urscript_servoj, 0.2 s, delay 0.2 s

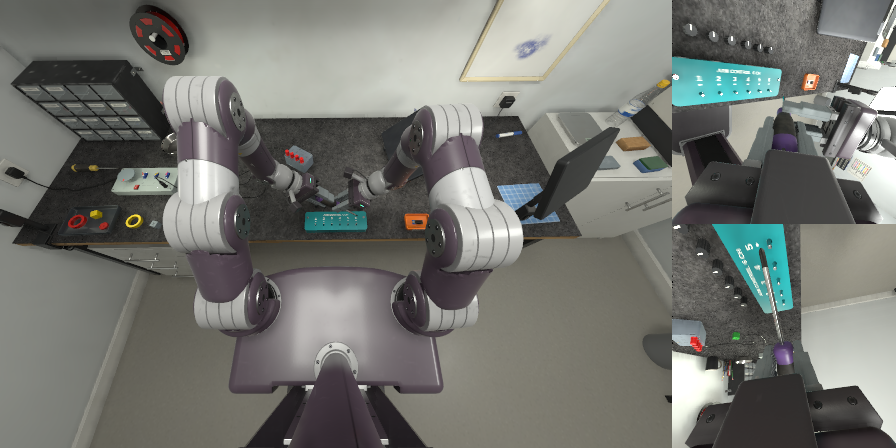R joints -5 24 45 94 79 45 24, 403 -5 188, 2 70 -71, -100 1 -1, 27. L joints 0 36 14 116 77 46 -71, 403 32 216, 2 -71 -71, 0 -71 71, 30. Torso joints 751. Base. Head 0 64. Camera 5 0 855, 44 0 -90, 0 -100 0
servoj([-0.0831, 0.4118, 0.7818, 1.6435, 1.3704, 0.7895, 0.4106]) # right
rq_move(182) # right
servoj([0.0021, 0.6230, 0.2505, 2.0195, 1.3512, 0.8096, -1.2393]) # left
rq_move(174) # left
set_torso([0.751])
set_base([0.000, 0.000, 0.0000])
set_head([0.0000, 1.1188])

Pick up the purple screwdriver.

servoj([-0.0838, 0.4167, 0.7798, 1.6406, 1.3615, 0.7923, 0.4111]) # right
rq_move(120) # right
servoj([0.0021, 0.6214, 0.2523, 2.0198, 1.3519, 0.8123, -1.2513]) # left
rq_move(254) # left
